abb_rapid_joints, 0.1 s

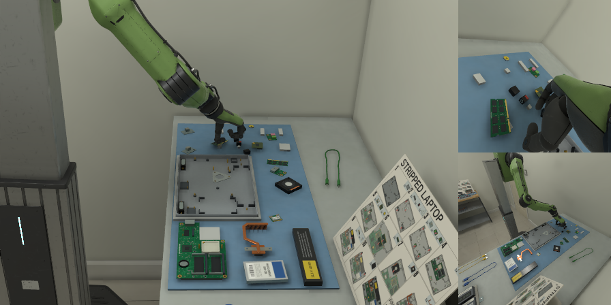R joints -21 43 83 -53 84, 311 -538 40, 0 -5 -100, 42 -91 4, 16, tips 17 24 106, 17 67 107, 6 43 74, -10 40 66. Torso joints 873. Base. Camera -1407 -537 978, 87 0 -49, 2 -100 4
MoveAbsJ [-20.6,42.5,83.5,-52.9,83.8], vmax, fine, tool0;
g_MoveTo 16.1;
Set_thumb [16.9,24.1,106.1];
Set_index [17.3,67.0,107.3];
Set_middle [6.2,43.3,74.0];
Set_ring [-9.9,40.2,65.9];
Set_torso [873.2];
Set_base [0.0,0.0,0.0];

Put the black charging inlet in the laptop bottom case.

MoveAbsJ [-12.0,40.2,76.0,-59.2,88.0], vmax, fine, tool0;
g_MoveTo 13.5;
Set_thumb [16.9,26.0,106.7];
Set_index [17.4,65.3,107.6];
Set_middle [6.2,43.3,74.8];
Set_ring [-9.9,40.2,66.7];
